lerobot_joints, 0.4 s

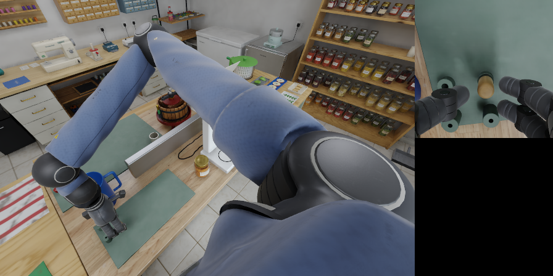R joints 94 17 -116 123 -67 -11 24, 533 6 82, 1 0 -100, -98 19 -1, 33, tips 0 -28 176, 15 27 178, -15 27 178. Torso joints 895. Base. Head -47 46. Camera 112 -63 801, 47 -51 -72, -73 -68 0
{"j1.pos": 94.1, "j2.pos": 17.4, "j3.pos": -116.1, "j4.pos": 122.7, "j5.pos": -67.0, "j6.pos": -10.5, "j7.pos": 23.7, "grip.pos": 22, "thumb_x.pos": 0.0, "thumb_y.pos": -28.4, "thumb_z.pos": 176.1, "index_x.pos": 15.2, "index_y.pos": 26.9, "index_z.pos": 178.4, "middle_x.pos": -15.2, "middle_y.pos": 27.4, "middle_z.pos": 178.0, "t1.pos": 894.9, "forward.pos": 0.0, "left.pos": 0.0, "turn_left.pos": 0.0, "pan.pos": -47.0, "tilt.pos": 46.0}

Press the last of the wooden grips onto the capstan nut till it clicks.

{"j1.pos": 92.1, "j2.pos": 17.2, "j3.pos": -117.1, "j4.pos": 121.5, "j5.pos": -66.3, "j6.pos": -12.5, "j7.pos": 22.5, "grip.pos": 22, "thumb_x.pos": 0.0, "thumb_y.pos": -28.6, "thumb_z.pos": 176.1, "index_x.pos": 15.2, "index_y.pos": 26.8, "index_z.pos": 178.5, "middle_x.pos": -15.2, "middle_y.pos": 27.4, "middle_z.pos": 178.0, "t1.pos": 895.0, "forward.pos": 0.0, "left.pos": 0.0, "turn_left.pos": 0.0, "pan.pos": -46.9, "tilt.pos": 46.0}
